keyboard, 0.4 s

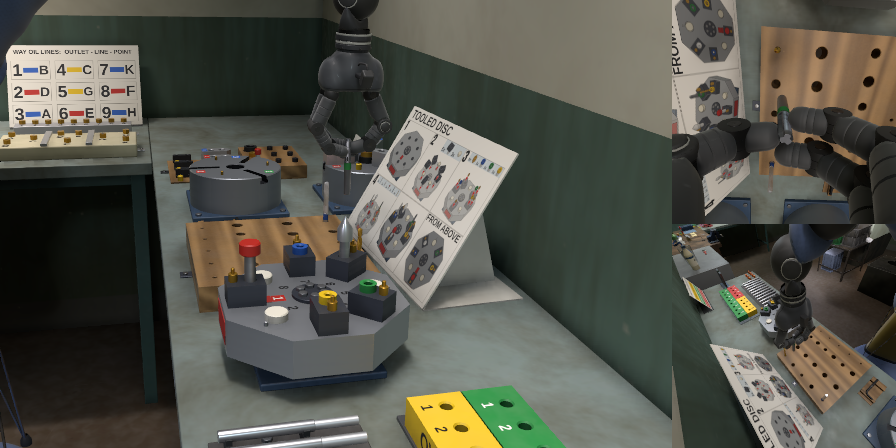R 28 321 1290, -3 100 1, -97 -2 -25, 0, tips 0 -14 159, 15 13 161, -15 3 158. Camera 1356, 1 33 94, 100 -3 0

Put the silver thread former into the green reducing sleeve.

> d8 r26 s92
